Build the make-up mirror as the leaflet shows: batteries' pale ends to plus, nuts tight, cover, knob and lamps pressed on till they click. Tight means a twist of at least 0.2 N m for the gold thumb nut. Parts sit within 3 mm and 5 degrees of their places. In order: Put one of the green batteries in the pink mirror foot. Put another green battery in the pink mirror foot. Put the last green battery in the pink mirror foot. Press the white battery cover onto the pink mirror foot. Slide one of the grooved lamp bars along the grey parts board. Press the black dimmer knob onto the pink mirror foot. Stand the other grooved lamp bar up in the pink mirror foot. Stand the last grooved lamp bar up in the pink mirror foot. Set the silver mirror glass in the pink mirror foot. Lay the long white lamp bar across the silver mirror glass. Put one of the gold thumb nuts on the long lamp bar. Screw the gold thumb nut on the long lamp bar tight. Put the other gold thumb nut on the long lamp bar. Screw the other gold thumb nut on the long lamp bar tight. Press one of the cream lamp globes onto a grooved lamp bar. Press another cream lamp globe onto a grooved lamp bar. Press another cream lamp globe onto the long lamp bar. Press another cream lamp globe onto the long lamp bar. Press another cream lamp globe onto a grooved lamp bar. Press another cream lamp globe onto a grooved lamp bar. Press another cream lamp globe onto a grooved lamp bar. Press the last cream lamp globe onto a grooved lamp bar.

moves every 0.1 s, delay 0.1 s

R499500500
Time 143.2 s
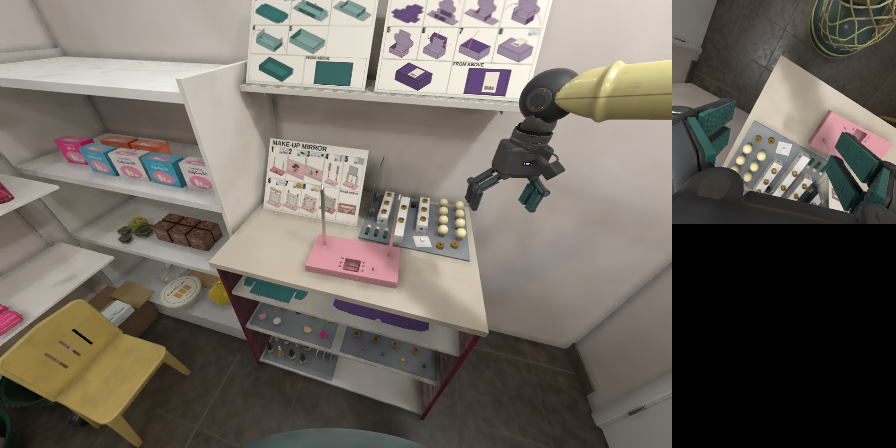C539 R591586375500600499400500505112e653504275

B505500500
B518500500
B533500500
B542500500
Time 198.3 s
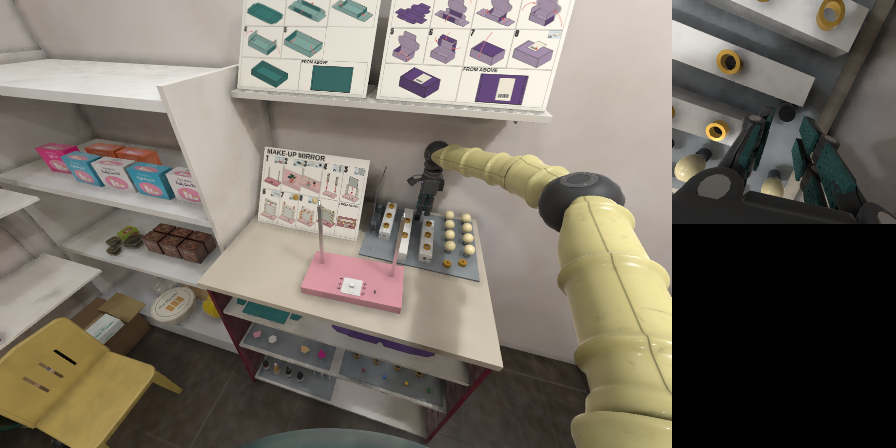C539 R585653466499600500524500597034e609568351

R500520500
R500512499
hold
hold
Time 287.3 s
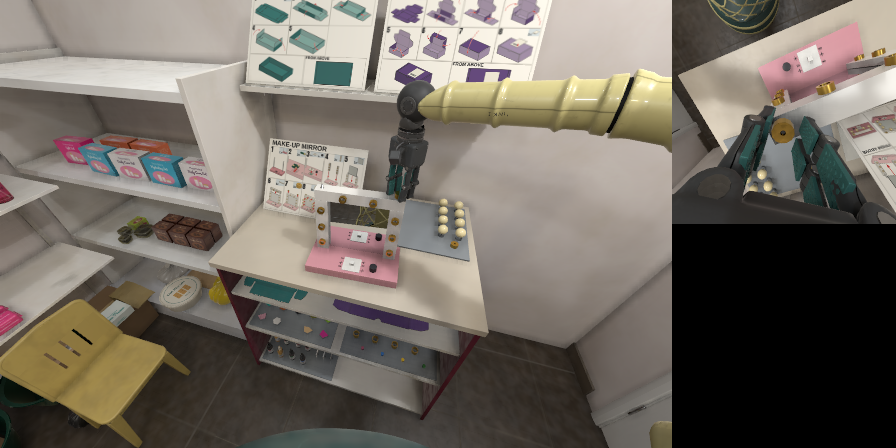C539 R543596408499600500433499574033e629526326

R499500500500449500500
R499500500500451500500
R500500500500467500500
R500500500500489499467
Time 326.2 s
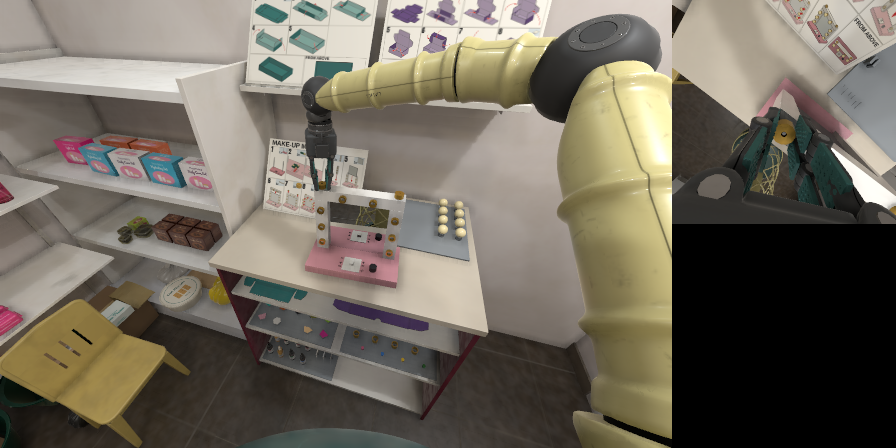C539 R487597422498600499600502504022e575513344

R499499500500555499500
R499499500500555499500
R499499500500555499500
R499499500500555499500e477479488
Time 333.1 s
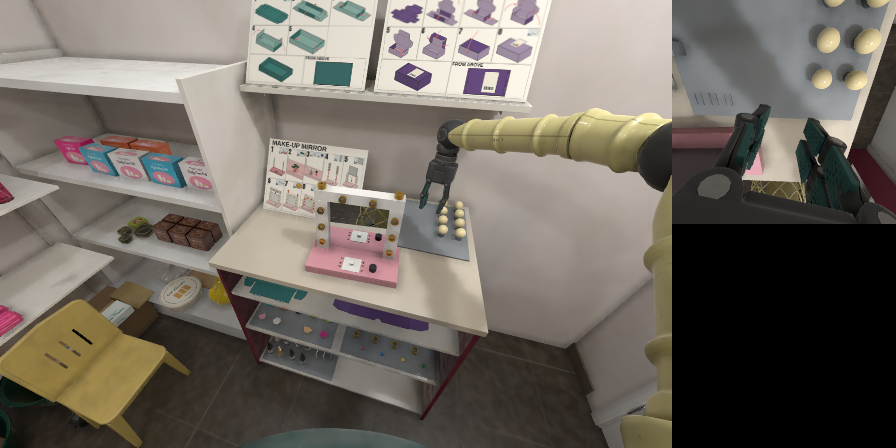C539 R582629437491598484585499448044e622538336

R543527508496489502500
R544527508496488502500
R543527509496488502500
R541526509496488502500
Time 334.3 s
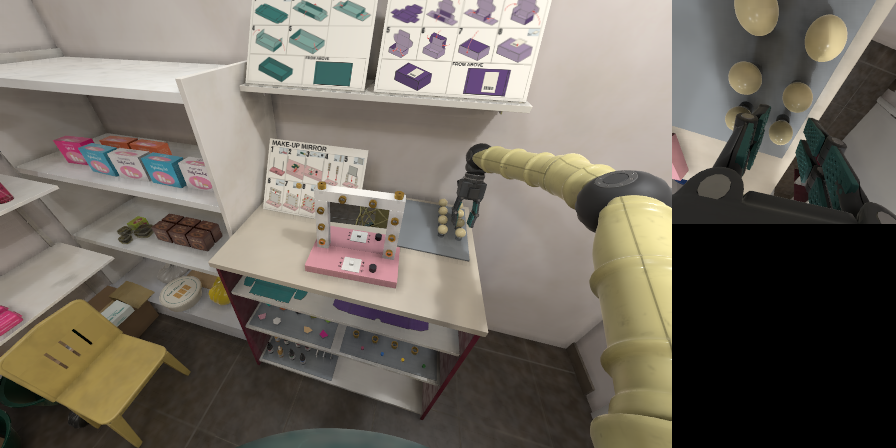C539 R615649443491595471597501476044e620564344

R499499501
hold
hold
hold
R498509496
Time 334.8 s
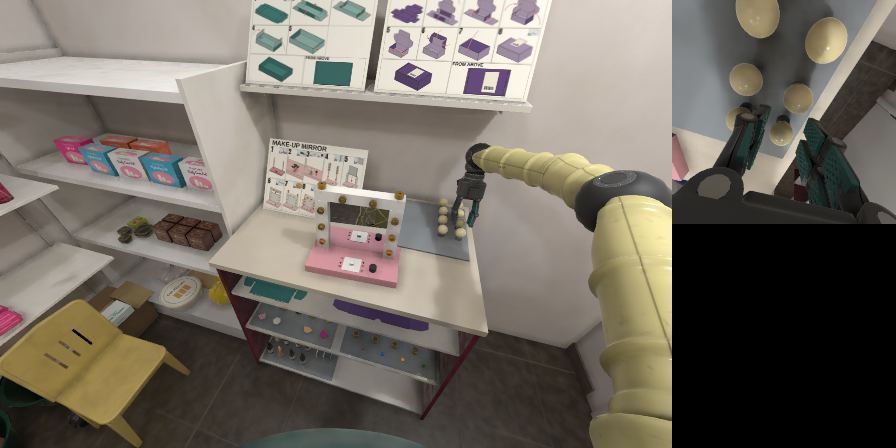C539 R615649444492595471597501476044e619564344

R498519493
R498524492
R498521493500499500500
R498512495
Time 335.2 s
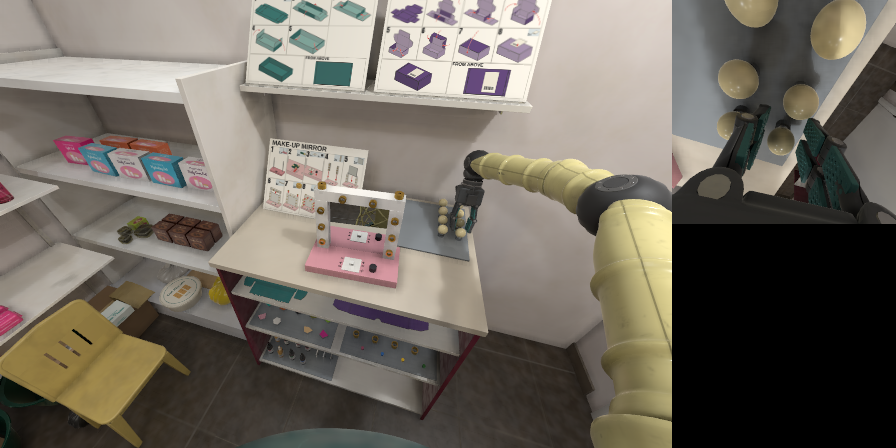C539 R614656442492595471597501476044e621566343

hold
hold
R500499500500500500460
R500500500500500500460
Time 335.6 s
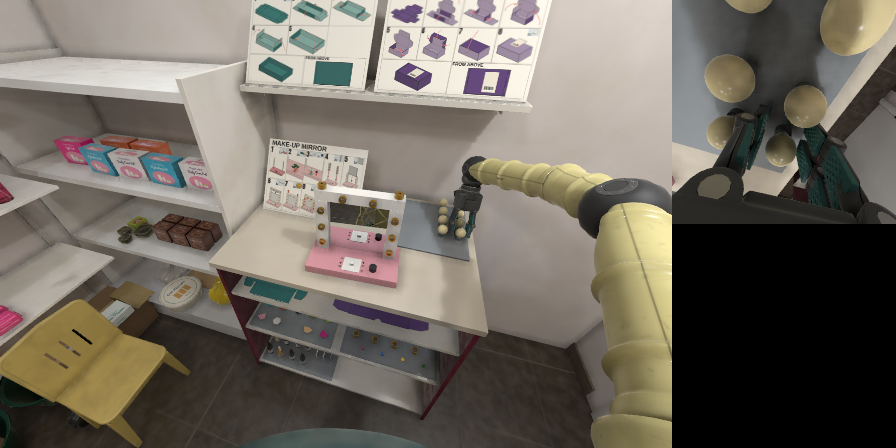C539 R614659440492595470597501477044e622567343

R500500500500500500460
hold
hold
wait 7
R500489500
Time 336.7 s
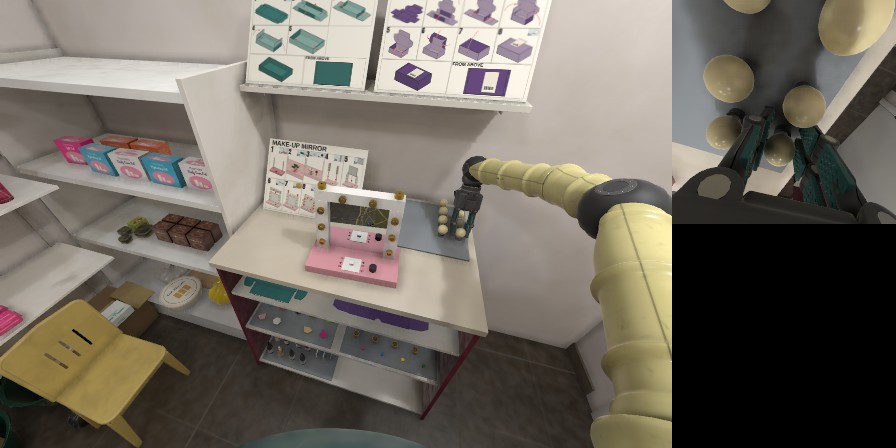C539 R614659440492595470597501477033e622567343

R499477499501500499500
R493471493507499498500
R485472485513498497500
R480475478516498496500
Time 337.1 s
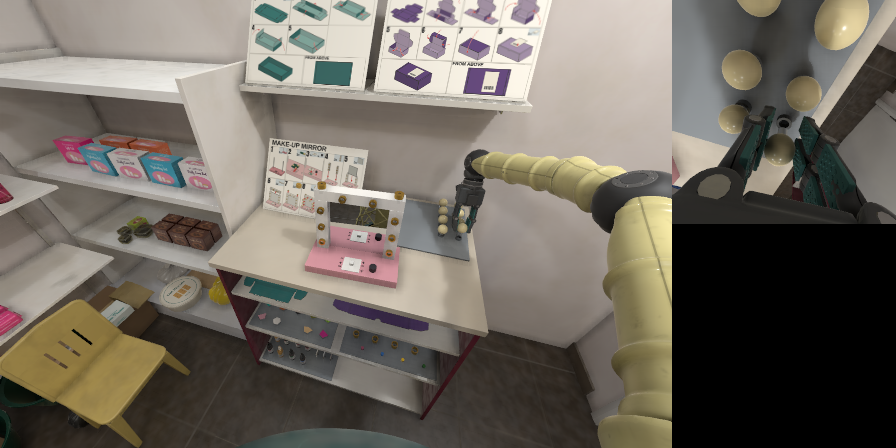C539 R613652439494596474597500477033e626560339

R475481474517499496500
R470487470517499496500
R467490468518500496500
R465493465518500496500e516469469
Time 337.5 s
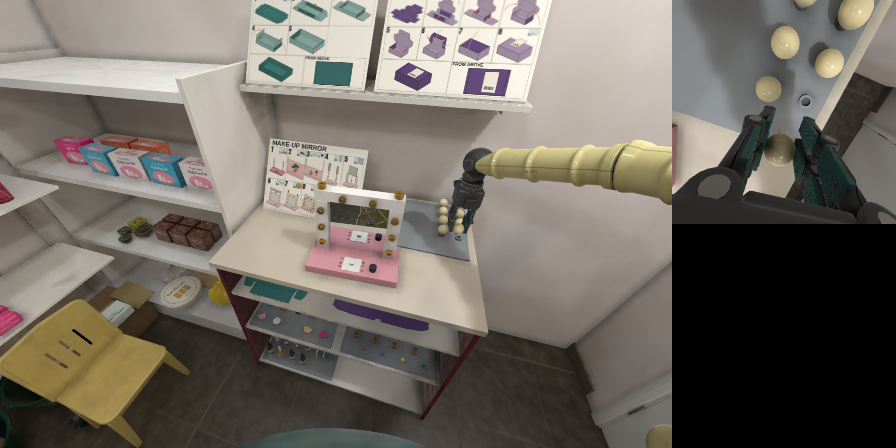C539 R603644428501600500598499479033e640543323

R463496464517500496500
R461499464517501496500
R460501465517501496500
R460502466517501496500e497485495
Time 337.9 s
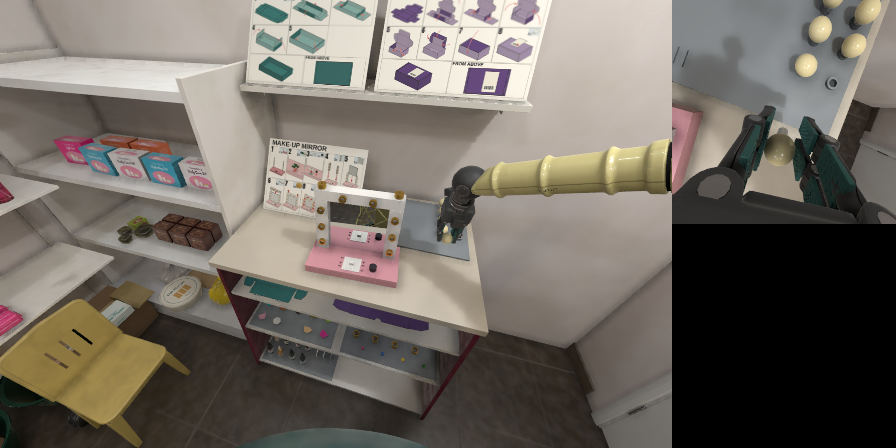C539 R587642413508596527597498478033e645529312

R460503468517501496500e495494502
R460505471518501496500e492502510
R460505474518501496500e488509518
R461505477518501496500
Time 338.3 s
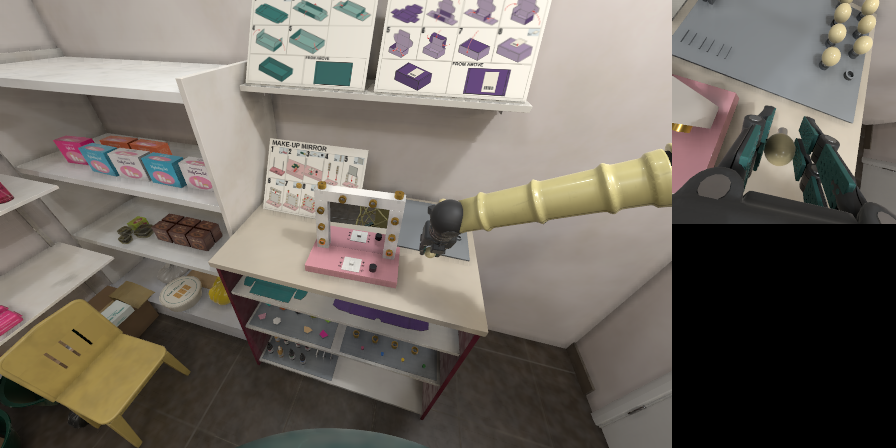C539 R570643398514585551597498476033e643526313

R462505480518501496500
R464506484519501496500
R466506489519501496500
R469506494519500496500
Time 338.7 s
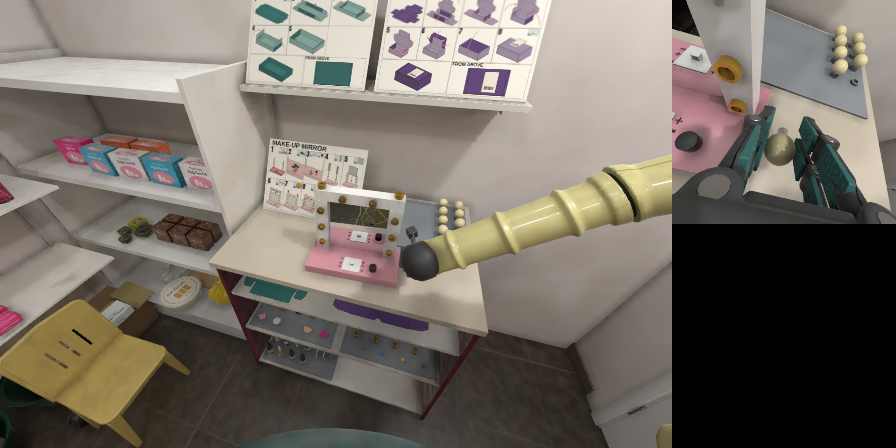C539 R554646389520567571597499474033e634533325

R472505498519500495500
R476505503518499495500
R482505509517498495500
R490503513513499496500
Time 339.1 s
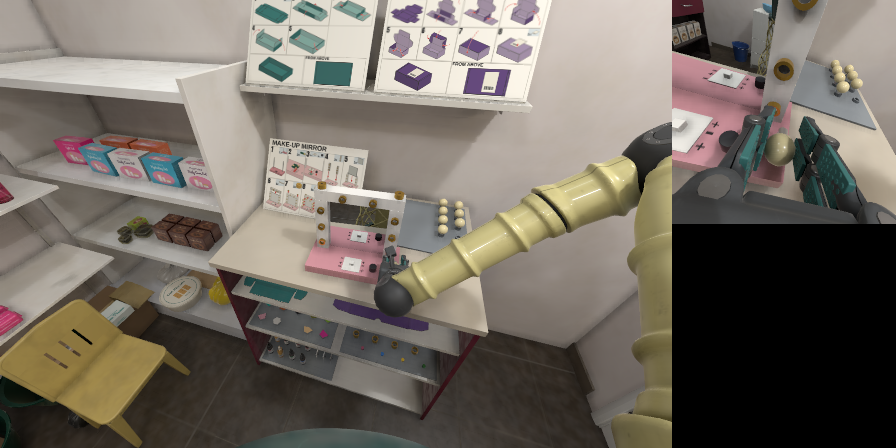C539 R542648387522545587597500475033e619543340

R497502515507500498500
R501501510503500499500
R501500504
hold
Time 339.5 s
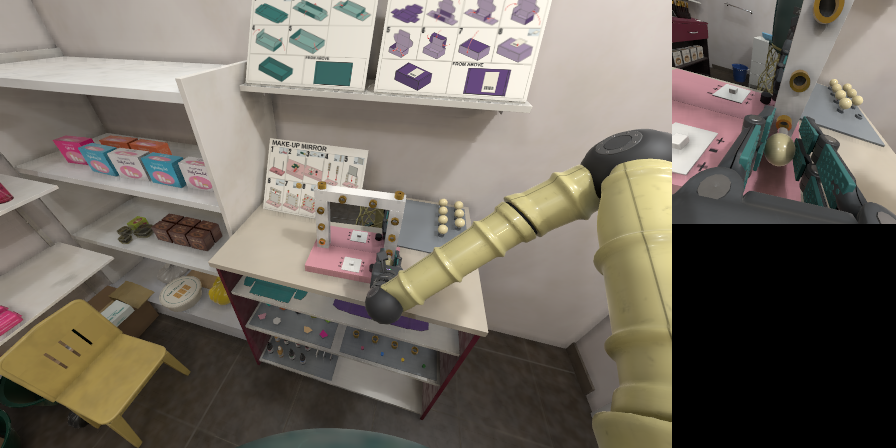C539 R539649393523532592597500476033e612547345

hold
R500499502e498497500
R501499505e498496500
R502499506
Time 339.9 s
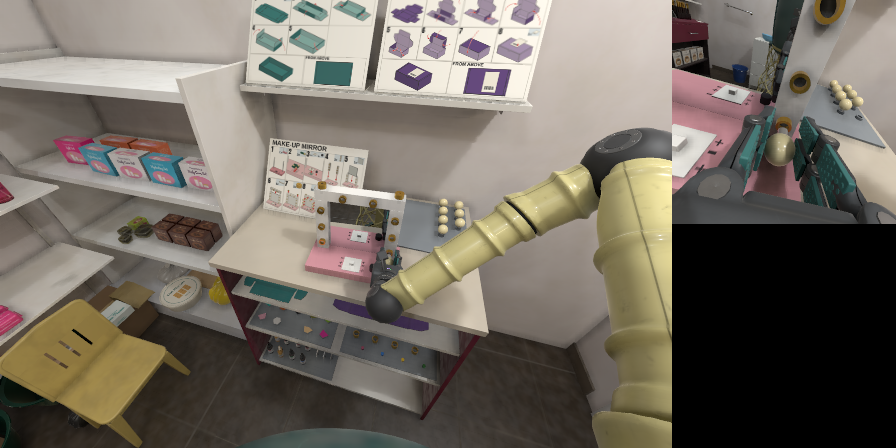C539 R539649394523532592597500476033e612547345

R502499507
hold
R500500502
hold
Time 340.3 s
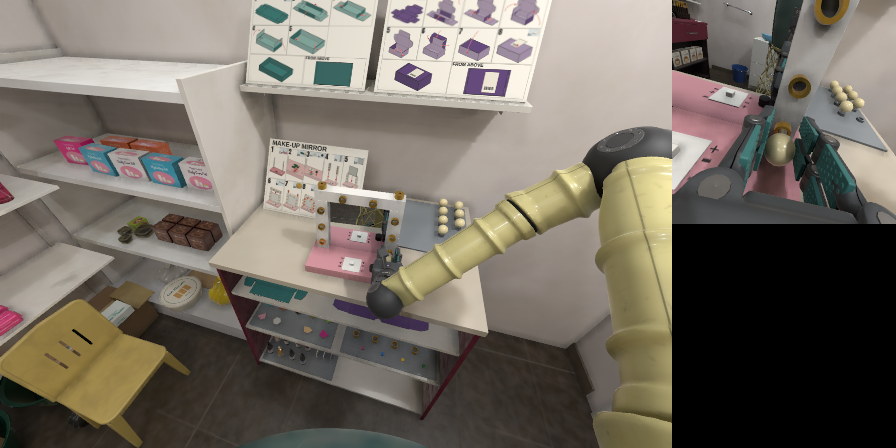C539 R540649396523532592597500476033e612546345

hold
R501501506
R502503511
R502503508
R502503506
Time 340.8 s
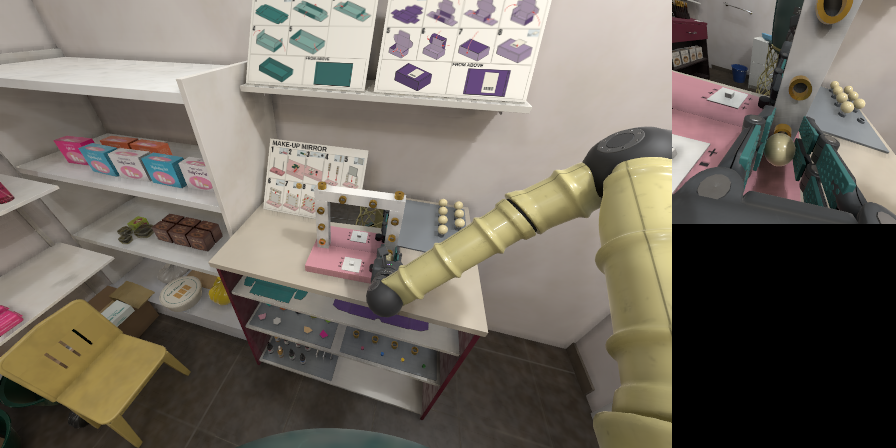C539 R540649398523532592597500476033e613546345

R501501502501500499500
R500500498
R499500497
hold
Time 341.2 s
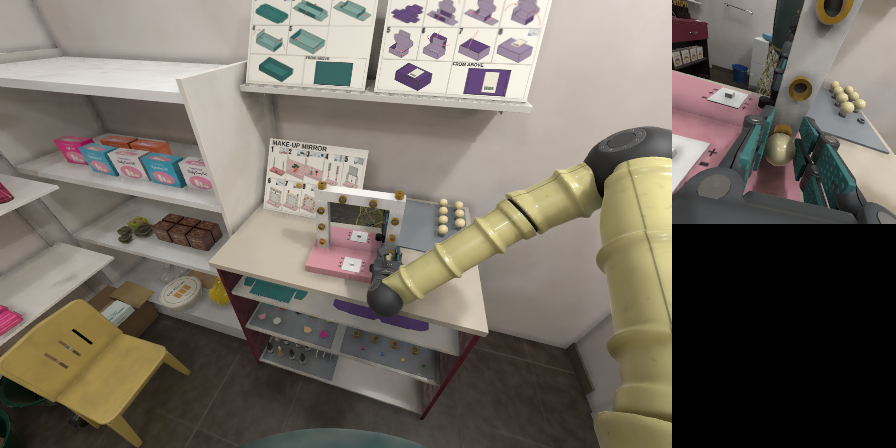C539 R540649397523532592597500476033e613546344

hold
R500500497500500500510
hold
hold
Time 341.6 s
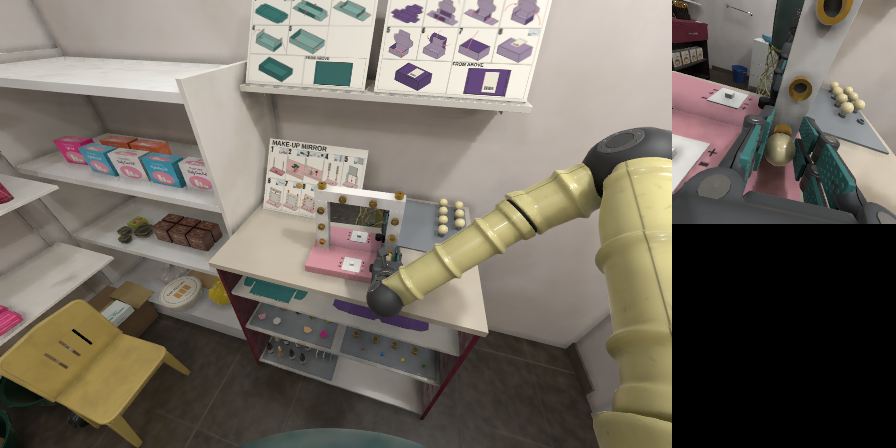C539 R540649397523532592597500476034e613546344

hold
R499500500
hold
hold
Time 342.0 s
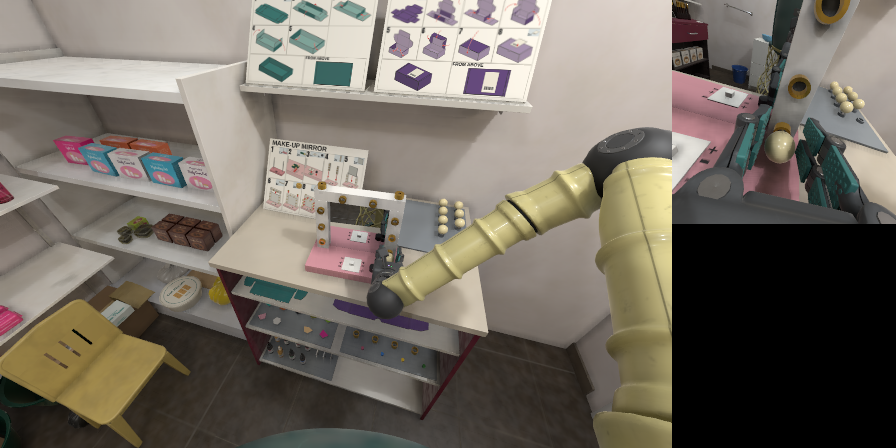C539 R540649396523532592597500476043e613546345

R497500489
R495500478499500500500
R499497473495502502500e505496496
R507494475491504504500e517489488
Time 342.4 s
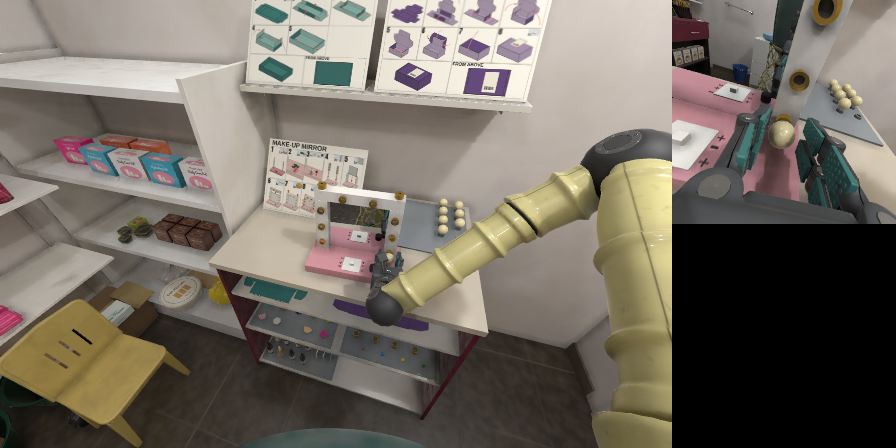C539 R539649390523533592597499476043e612547345

R516492482487504506500e528484478
R522491492485504507500
R526490501484503507500
R529491507483503507500
